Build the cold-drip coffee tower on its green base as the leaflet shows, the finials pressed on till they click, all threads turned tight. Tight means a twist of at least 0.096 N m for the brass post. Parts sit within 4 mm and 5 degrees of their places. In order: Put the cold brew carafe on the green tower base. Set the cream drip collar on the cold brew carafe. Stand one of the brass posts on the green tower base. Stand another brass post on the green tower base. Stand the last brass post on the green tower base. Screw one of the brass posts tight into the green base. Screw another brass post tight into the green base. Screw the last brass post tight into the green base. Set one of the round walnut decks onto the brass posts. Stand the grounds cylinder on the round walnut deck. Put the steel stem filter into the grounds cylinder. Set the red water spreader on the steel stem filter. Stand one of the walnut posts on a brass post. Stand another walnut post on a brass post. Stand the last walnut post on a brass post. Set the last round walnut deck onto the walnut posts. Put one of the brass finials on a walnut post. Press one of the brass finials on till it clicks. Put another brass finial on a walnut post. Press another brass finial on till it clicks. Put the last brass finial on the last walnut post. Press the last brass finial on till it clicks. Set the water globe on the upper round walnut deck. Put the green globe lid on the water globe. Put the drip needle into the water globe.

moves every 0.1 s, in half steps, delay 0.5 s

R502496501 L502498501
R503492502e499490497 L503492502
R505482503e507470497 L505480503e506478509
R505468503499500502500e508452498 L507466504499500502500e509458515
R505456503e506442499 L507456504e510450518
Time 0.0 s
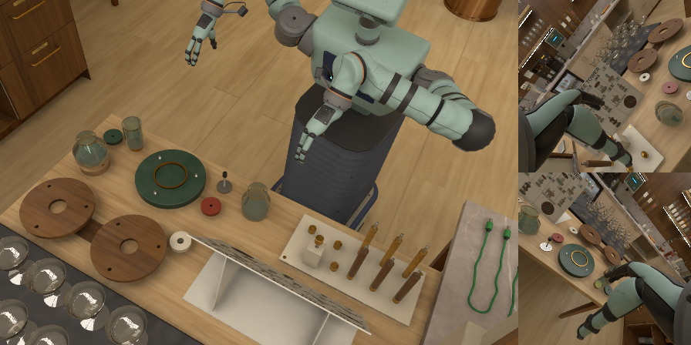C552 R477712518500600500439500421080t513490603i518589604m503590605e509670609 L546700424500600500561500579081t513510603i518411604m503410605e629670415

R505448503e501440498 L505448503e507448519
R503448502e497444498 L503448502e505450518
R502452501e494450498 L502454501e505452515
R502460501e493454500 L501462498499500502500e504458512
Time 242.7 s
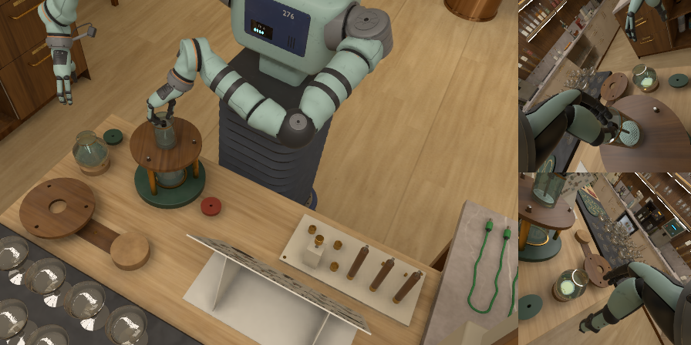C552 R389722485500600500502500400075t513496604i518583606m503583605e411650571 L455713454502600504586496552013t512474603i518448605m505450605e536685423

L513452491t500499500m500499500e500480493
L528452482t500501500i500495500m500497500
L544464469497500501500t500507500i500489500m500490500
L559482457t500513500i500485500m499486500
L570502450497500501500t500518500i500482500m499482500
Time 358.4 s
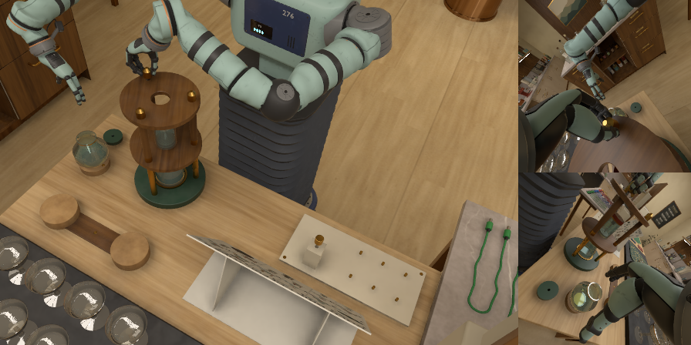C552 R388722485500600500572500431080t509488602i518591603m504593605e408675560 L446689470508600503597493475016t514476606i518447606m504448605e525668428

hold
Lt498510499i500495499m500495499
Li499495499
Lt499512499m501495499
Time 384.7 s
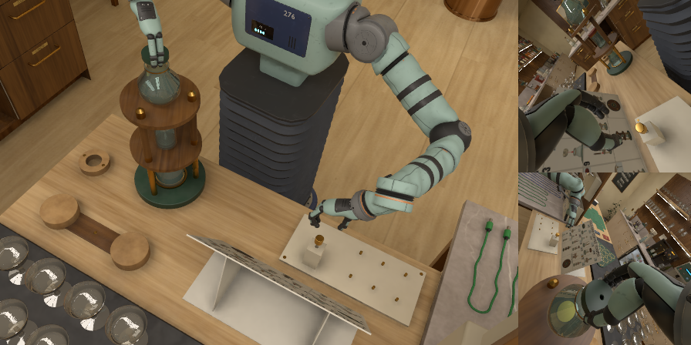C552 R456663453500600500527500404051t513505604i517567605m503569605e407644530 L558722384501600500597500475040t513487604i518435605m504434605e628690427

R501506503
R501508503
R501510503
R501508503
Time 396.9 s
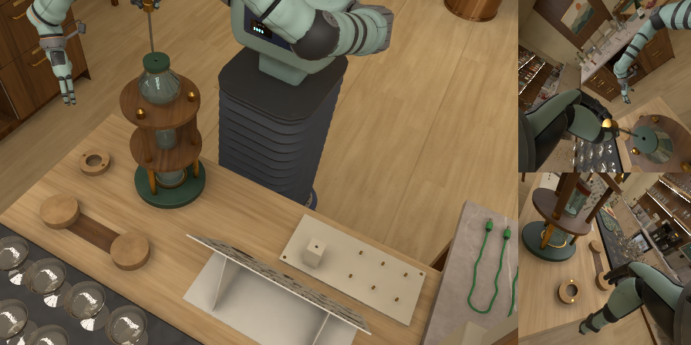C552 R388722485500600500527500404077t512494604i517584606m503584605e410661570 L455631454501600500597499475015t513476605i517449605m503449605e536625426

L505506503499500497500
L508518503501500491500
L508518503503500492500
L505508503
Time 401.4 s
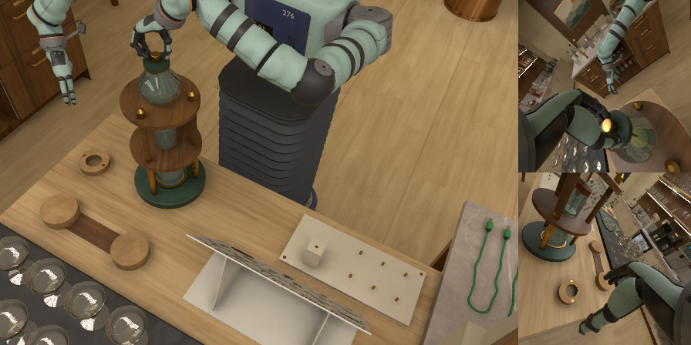C552 R388722485500600500527500404077t512494604i517584606m503584605e410661570 L455663454505600501597496475032t511486604i516443605m503442604e537645418

Lt500499500
hold
L504494500t502503500i500497500m500497500
L508470498t502508500i500492500m500492500
L513446494t501514500i500486500m500486500
L531448482t500517500i500483500m500483500
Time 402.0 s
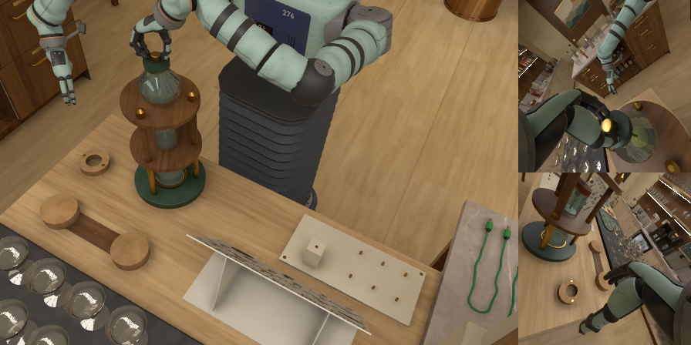C552 R388722485500600500527500404077t512494604i517584606m503584605e410661570 L455663454505600501597496475031t511483605i518439605m504439605e537645418

L553462470t500518500i500482500m500482500
L572482454t500516498i500485499m500484500
L585504445
L586526443500500500500
L581544447
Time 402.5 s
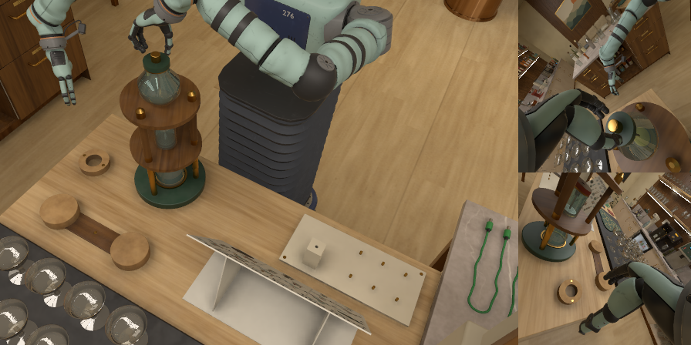C552 R388722485500600500527500404077t512494604i517584606m503584605e410661570 L456657453504600501597496475045t513489605i518432605m504432605e538641418

L579552451e577554473
L578554452500500500500e579558480
L576556451e582558486
L577556450
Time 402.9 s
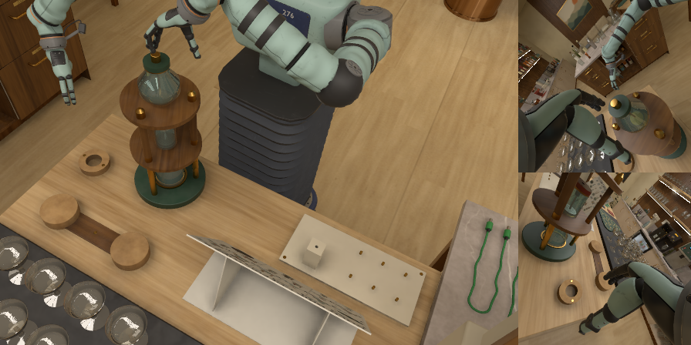C552 R388722485500600500527500404077t512494604i517584606m503584605e410661570 L471654444504600501597497476081t512509604i518412605m504412605e552641411

L579556451
L580554449
L579554451500500500500
L577556450
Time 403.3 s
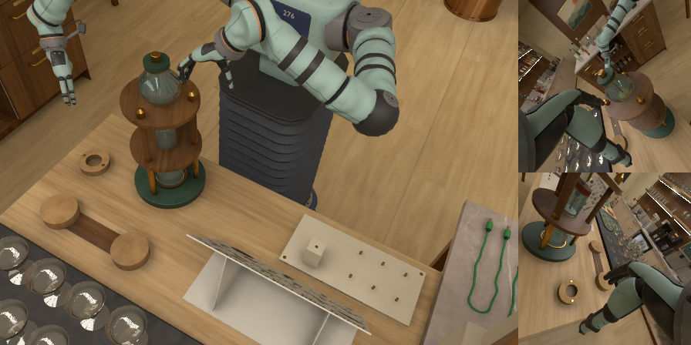C552 R388722485500600500527500404077t512494604i517584606m503584605e410661570 L488665432502600500597498476081t512510603i518411604m504410605e571653404

L577556450e580542527
L577556450e575538531
L577556450498500499500e568532534
L577554450e565528536
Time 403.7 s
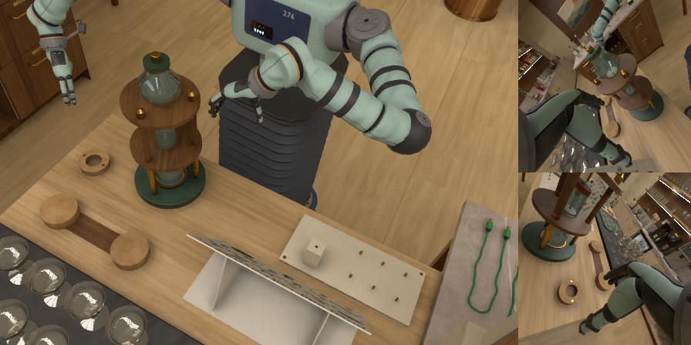C552 R388722485500600500527500404077t512494604i517584606m503584605e410661570 L504677420502600500597498476081t512510603i518411604m504410605e591664404

L577554450500500500500
L576556451
L576556451
L577556450
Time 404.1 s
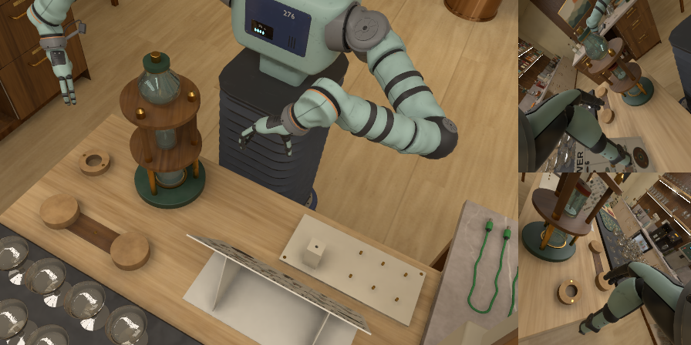C552 R389722485500600500527500404077t512494604i517584606m503584605e410661570 L521690409501600501597499476081t512510603i518411604m504410605e609672410

L576556451
L571554455497500501500
L552552467e510530518
L532548480e500532512
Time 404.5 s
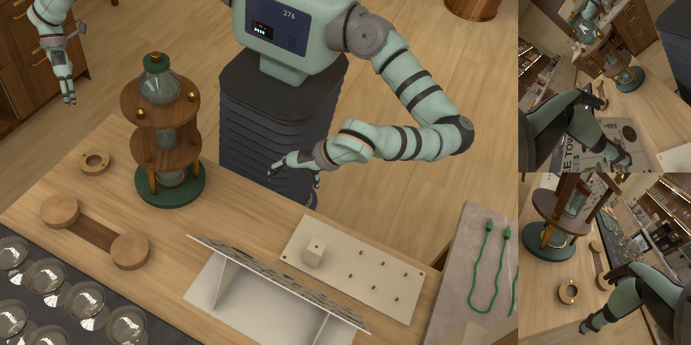C552 R389722485500600500527500404077t512494604i517584606m503584605e410661570 L537702398500600500597500475081t512510603i518411604m504410605e623678418

L515528491
L506506499
hold
L501498503
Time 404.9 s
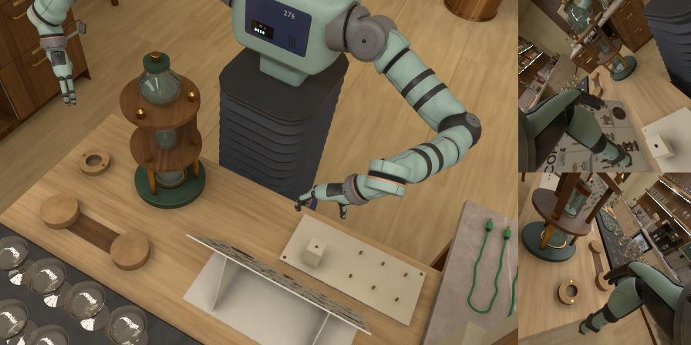C552 R389722485500600500527500404077t512494604i517584606m503584605e410661570 L554715386500600500597500475081t512510603i518411604m504410605e630682425

L501498503
hold
L499498502
hold
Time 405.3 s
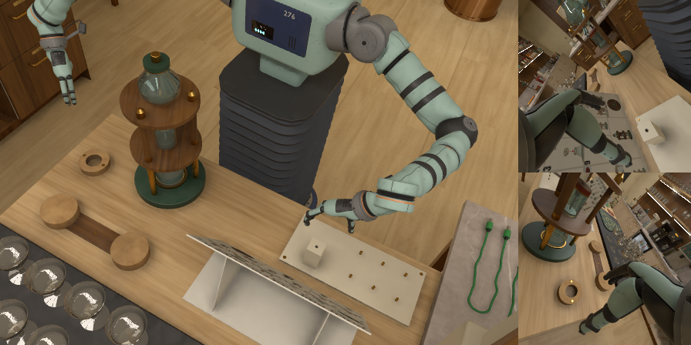C552 R389722485500600500527500404077t512494604i517584606m503584605e410661570 L558722383500600500597500475081t512510603i518411604m504410605e630686426

hold
L501496503
hold
hold
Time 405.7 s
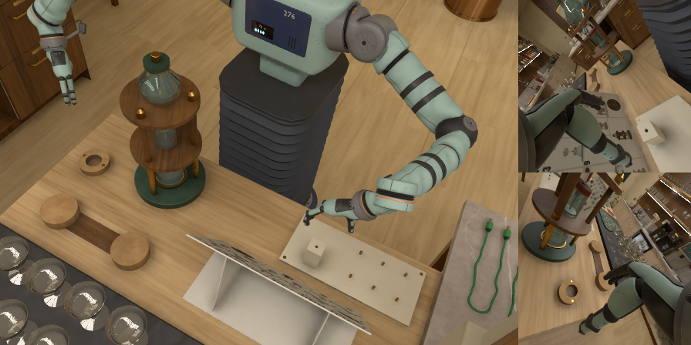C552 R389722485500600500527500404077t512494604i517584606m503584605e410661570 L558722384500600499597500475081t512510603i518411604m504410605e630686427

hold
hold
hold
hold
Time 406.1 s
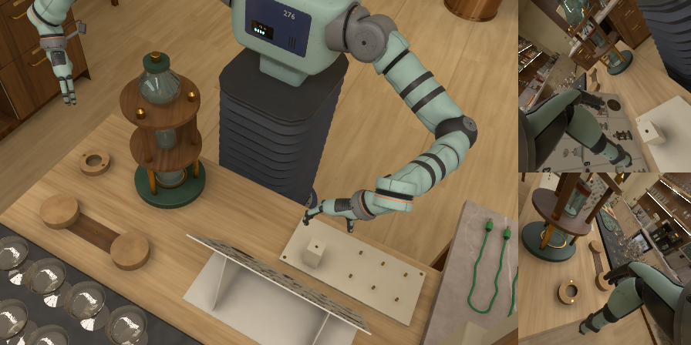C552 R389722485500600500527500404077t512494604i517584606m503584605e410661570 L557722384500600499597500475081t512510603i518411604m504410605e630686426

hold
hold
hold
hold
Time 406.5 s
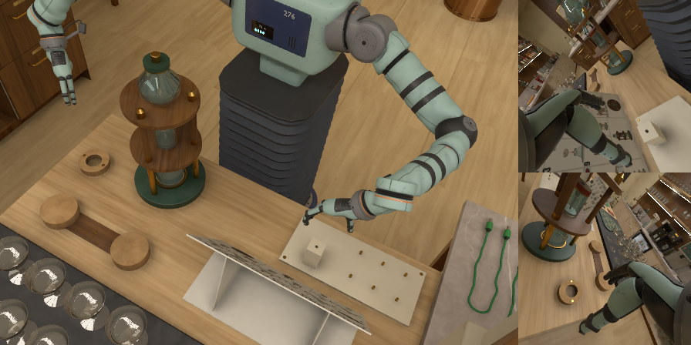C552 R389722485500600500527500404077t512494604i517584606m503584605e410661570 L557722384500600499597500475081t512510603i518411604m504410605e630686426

hold
hold
hold
hold
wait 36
done
